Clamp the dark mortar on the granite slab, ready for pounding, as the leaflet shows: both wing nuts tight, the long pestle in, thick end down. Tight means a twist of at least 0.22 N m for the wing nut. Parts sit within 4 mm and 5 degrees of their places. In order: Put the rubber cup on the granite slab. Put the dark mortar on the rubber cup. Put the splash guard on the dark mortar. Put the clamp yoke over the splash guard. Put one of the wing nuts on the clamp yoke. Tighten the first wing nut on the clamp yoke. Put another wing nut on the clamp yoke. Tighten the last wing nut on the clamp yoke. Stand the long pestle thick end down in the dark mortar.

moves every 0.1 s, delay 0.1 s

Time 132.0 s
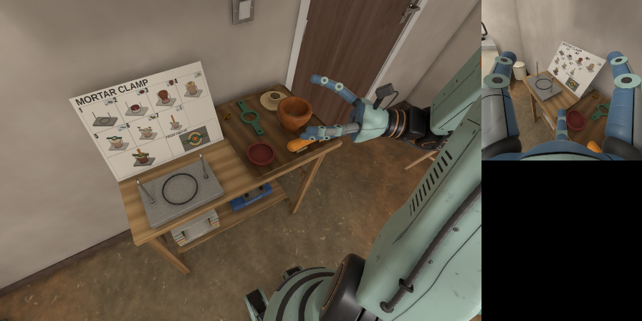C555 R539591346403507521523537590142t500418647i571541647m429541647e564518295

hold
B501498500
B502494501
B505488502
B508483503
B510477503
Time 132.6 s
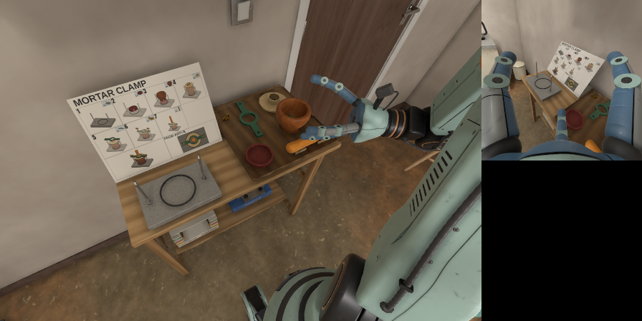C555 R539591346403507522523536590142t500418647i571541647m429541647e563517294

B511473504
B513469504
B514467505
B515466505
B515466505
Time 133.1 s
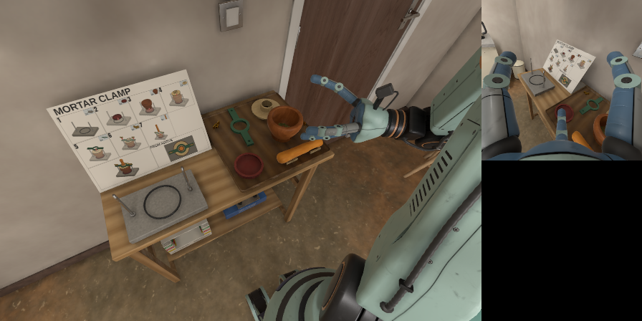C555 R539591346403507521523537590142t500418647i571541647m429541647e562518293

B514466505
B514467505
B513470504
B511473504
B509478503
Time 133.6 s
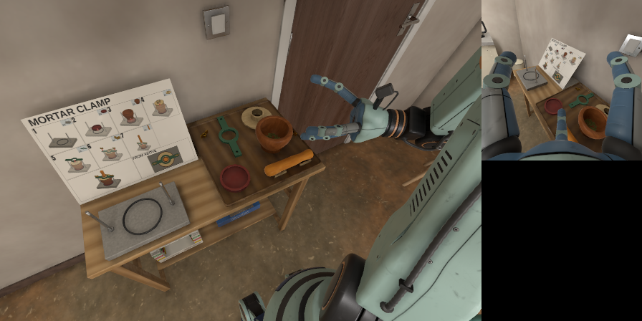C555 R539591346403507521523537590142t500418647i571541647m429541647e563518293

B508482502
B505488502
B503494501
hold
hold
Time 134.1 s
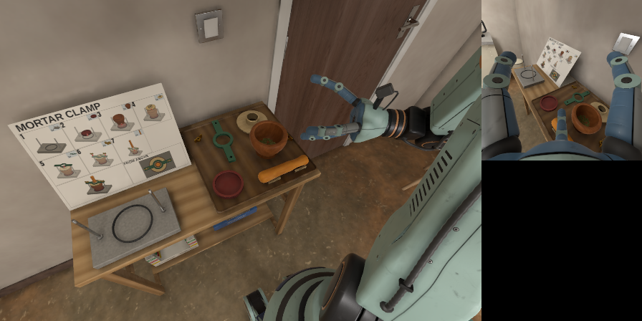C555 R539591346403507521522537590142t500418647i571541647m429541647e564518295

hold
hold
hold
Rt500498499i502501499m498501499
Rt500491495i508505495m492505495
